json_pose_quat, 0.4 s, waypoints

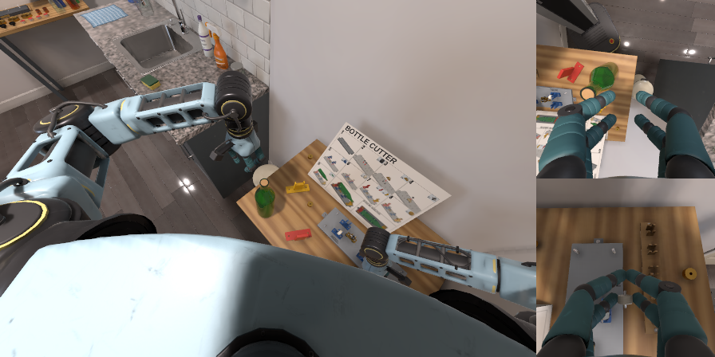R 170 -361 92, -31 -43 -85, -81 59 0, 0, tips 19 -6 130, 19 7 130, -19 17 131, -19 -18 131. L 377 137 354, 1 1 -100, 51 86 1, 26, tips 18 21 131, 19 -21 131, -19 -21 131, -19 20 131. Base. Camera 114 13 804, 44 10 -89, 22 -98 0
{"right": {"position": [0.170, -0.361, 0.092], "rotation": [0.243, 0.436, -0.858, 0.124], "gripper": 0.000, "thumb": [0.019, -0.006, 0.130], "index": [0.019, 0.007, 0.130], "middle": [-0.019, 0.017, 0.131], "ring": [-0.019, -0.018, 0.131]}, "left": {"position": [0.377, 0.137, 0.354], "rotation": [0.003, 0.262, 0.965, 0.004], "gripper": 0.026, "thumb": [0.018, 0.021, 0.131], "index": [0.019, -0.021, 0.131], "middle": [-0.019, -0.021, 0.131], "ring": [-0.019, 0.020, 0.131]}, "base": [0.000, 0.000, 0.000]}

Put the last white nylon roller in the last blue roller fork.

{"right": {"position": [0.292, -0.309, 0.094], "thumb": [0.019, -0.005, 0.130], "index": [0.019, 0.003, 0.129], "middle": [-0.019, 0.012, 0.129], "ring": [-0.019, -0.014, 0.129]}, "left": {"position": [0.377, 0.138, 0.354], "thumb": [0.018, 0.021, 0.132], "middle": [-0.019, -0.022, 0.131], "ring": [-0.019, 0.021, 0.131]}}
